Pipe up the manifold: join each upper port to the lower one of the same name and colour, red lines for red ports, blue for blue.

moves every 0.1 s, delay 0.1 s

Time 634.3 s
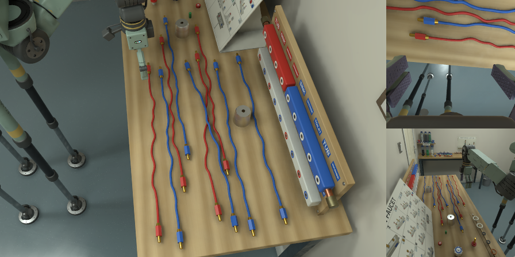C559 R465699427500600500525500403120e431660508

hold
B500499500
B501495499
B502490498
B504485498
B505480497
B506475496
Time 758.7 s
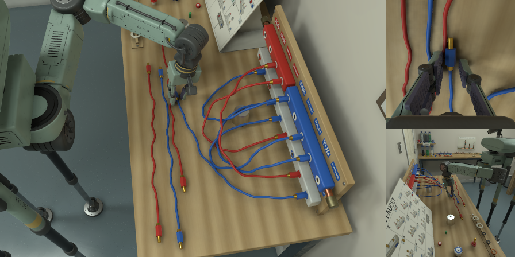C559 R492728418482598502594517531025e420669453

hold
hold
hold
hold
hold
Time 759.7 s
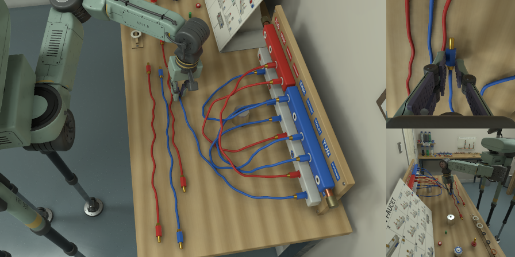C559 R494721418485599503595514529014e420665452

R523449482501521492500
R528458471500524494500
R532468459500526495500
R534479451500528497500e547491482
R534488448500528499500e549493479
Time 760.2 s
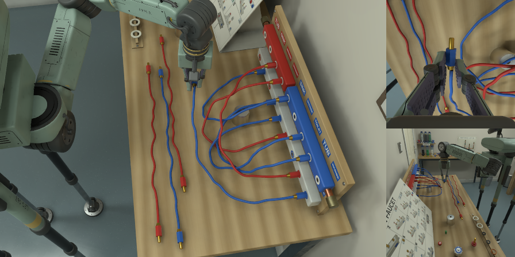C559 R507697405500600508599501489014e432657446

R534492446499528499500e550497476
R533493446499529499500e549500473
R533493446500530499500e548501469
R533493447500529499500e545501466
R533493446499528499500e543501462
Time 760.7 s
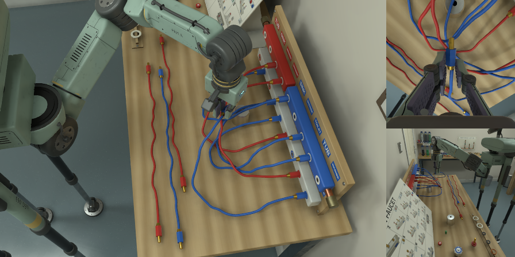C559 R525691376504600507579501438014e460655432

R534493446499528499500e541502458
R534494447500527499500e538502454
R534495448500525499500e534503451
R537498449499523499500e532505448
R541503454499521499500e528507447
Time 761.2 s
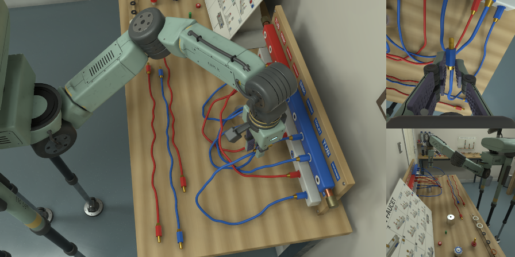C559 R544687347507600503538501407014e482656408

R539509466500515499500e521508454
R533513480500507499500
R525513491
R516510499
R509506502500500499500
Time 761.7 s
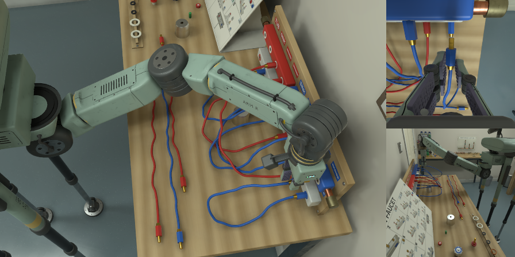C559 R562691331507600501515500401014e493661385

hold
hold
hold
hold
R503500501500498500500
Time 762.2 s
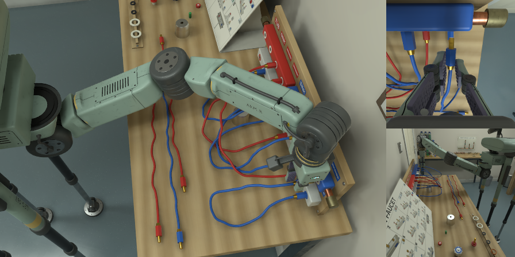C559 R564693331508600501515500401014e493661384

R506499502500497500500
R507499501
R507500501
R507500501
R506500501
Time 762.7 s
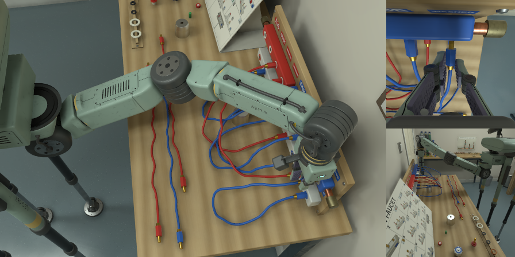C559 R567693332507600502518500402014e494662381

hold
hold
R509501501500500497500
R515501502
R513501502
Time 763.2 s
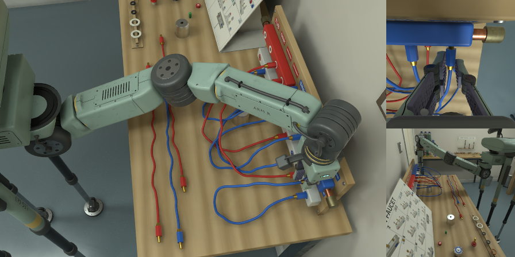C559 R569693332508600502518500402014e494662380

R513501502500499497500
R510502502
R508502502
R503501501500500498500
R499501500500500499500
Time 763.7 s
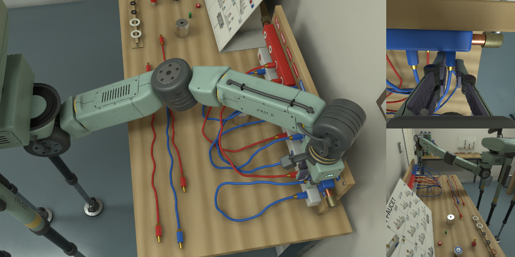C559 R571692332507600502518500402014e495663377

R498500500
hold
hold
R500500500500500500500
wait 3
R499500500500500500512
hold
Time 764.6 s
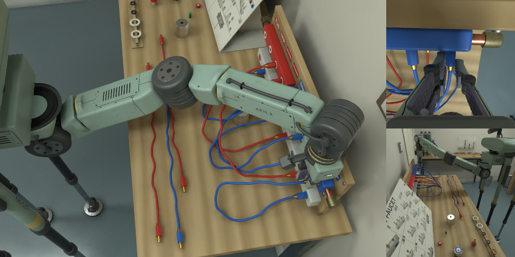C559 R571693332508600502518500402014e495662378

hold
hold
hold
hold
R497496500
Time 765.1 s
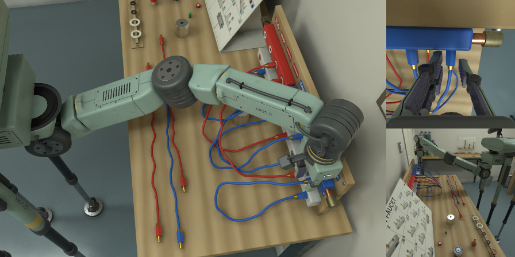C559 R570693332508600502518500402026e495662379

R490487499
R481482503499499500500
R471485515500496501500
R466492530500492501500e485493548
R464498545500489500500e478495560
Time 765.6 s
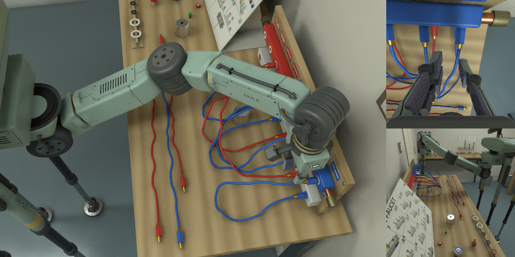C559 R560686336508600502522500402026e492660386

R465502555500486501500e472499562
R465505559500484501500e469501559
R467506559500484501500e466503554
R467505559500484501500e463503549
R467505559499483502500e460503545
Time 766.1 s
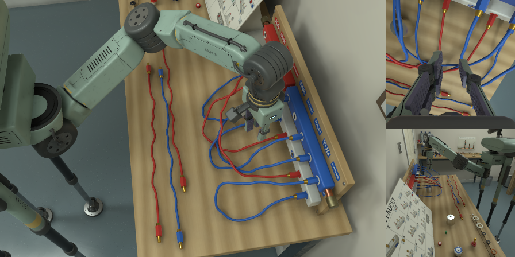C559 R542688366509600504547499412026e476659418

R466505560500481502500
R467505558500481501500
R467506560500481501500e453506534
R467506560500481501500e451505530
R466505560500481501500e451506526
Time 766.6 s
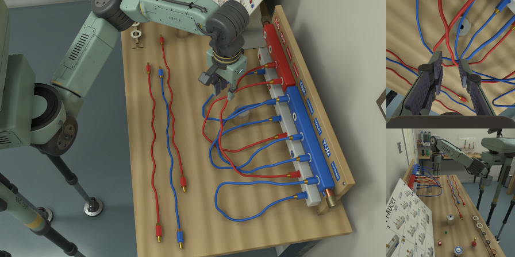C559 R523691398506600506574499433026e452661440

R467505558500481501500e448499519
R467505558501481501500e445491512
R466505559501481501500e448496510
R468504557500482500500e454505509
R468505559500481500500e458508507
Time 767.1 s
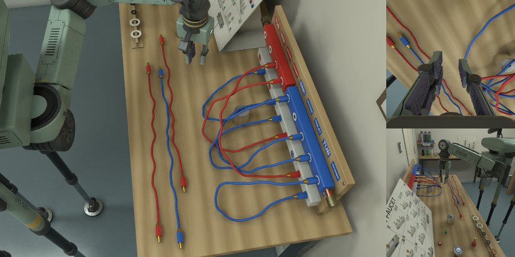C559 R504693429503600507593499463026e423661450

R467506559500482501500e461507504
R467509557501483501500e464508502
R468515555501484501500e464501498
R469525553501484500500e466499496
R472535548501485500500e471509499
